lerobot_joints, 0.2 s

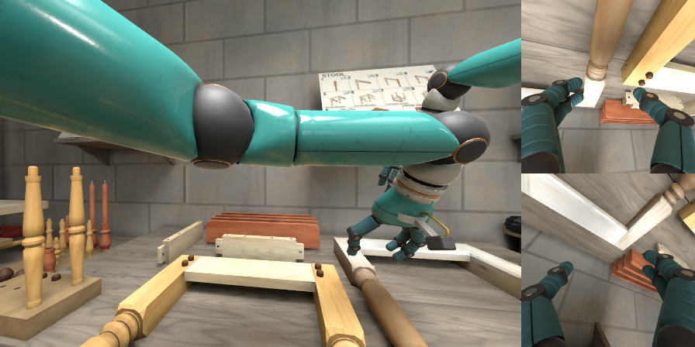R joints 117 58 -74 57 96 -68 -107, 758 -237 940, 43 20 -88, -63 76 -13, 98, tips 0 -58 145, 12 56 147, -12 57 147. L joints 111 7 -72 63 46 -94 3, 598 -124 805, 52 19 -83, -27 96 5, 70, tips 0 44 146, 12 -43 147, -12 -43 147. Torso joints 365. Base. Head 12 0. Camera 181 18 958, 98 21 -1, 21 -98 0
{"right_j1.pos": 116.5, "right_j2.pos": 58.5, "right_j3.pos": -74.3, "right_j4.pos": 56.6, "right_j5.pos": 95.6, "right_j6.pos": -68.1, "right_j7.pos": -106.8, "right_grip.pos": 77, "right_thumb_x.pos": 0.0, "right_thumb_y.pos": -58.2, "right_thumb_z.pos": 145.3, "right_index_x.pos": 11.5, "right_index_y.pos": 56.2, "right_index_z.pos": 147.0, "right_middle_x.pos": -11.5, "right_middle_y.pos": 56.7, "right_middle_z.pos": 146.9, "left_j1.pos": 111.4, "left_j2.pos": 7.3, "left_j3.pos": -71.7, "left_j4.pos": 63.1, "left_j5.pos": 45.8, "left_j6.pos": -94.2, "left_j7.pos": 2.7, "left_grip.pos": 55, "left_thumb_x.pos": 0.0, "left_thumb_y.pos": 44.1, "left_thumb_z.pos": 145.8, "left_index_x.pos": 11.5, "left_index_y.pos": -42.6, "left_index_z.pos": 146.7, "left_middle_x.pos": -11.5, "left_middle_y.pos": -42.5, "left_middle_z.pos": 146.6, "t1.pos": 364.6, "forward.pos": 0.0, "left.pos": 0.0, "turn_left.pos": 0.0, "pan.pos": 12.1, "tilt.pos": 0.4}

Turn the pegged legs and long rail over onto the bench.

{"right_j1.pos": 116.7, "right_j2.pos": 58.5, "right_j3.pos": -74.4, "right_j4.pos": 57.2, "right_j5.pos": 95.4, "right_j6.pos": -68.1, "right_j7.pos": -106.2, "right_grip.pos": 78, "right_thumb_x.pos": 0.0, "right_thumb_y.pos": -58.6, "right_thumb_z.pos": 145.2, "right_index_x.pos": 11.5, "right_index_y.pos": 56.5, "right_index_z.pos": 147.0, "right_middle_x.pos": -11.5, "right_middle_y.pos": 57.1, "right_middle_z.pos": 146.9, "left_j1.pos": 111.2, "left_j2.pos": 7.9, "left_j3.pos": -71.6, "left_j4.pos": 64.0, "left_j5.pos": 45.8, "left_j6.pos": -94.4, "left_j7.pos": 3.0, "left_grip.pos": 59, "left_thumb_x.pos": 0.0, "left_thumb_y.pos": 46.5, "left_thumb_z.pos": 145.8, "left_index_x.pos": 11.5, "left_index_y.pos": -44.9, "left_index_z.pos": 146.8, "left_middle_x.pos": -11.5, "left_middle_y.pos": -44.8, "left_middle_z.pos": 146.7, "t1.pos": 364.6, "forward.pos": -6.2, "left.pos": 11.4, "turn_left.pos": 0.2, "pan.pos": 12.1, "tilt.pos": 0.4}
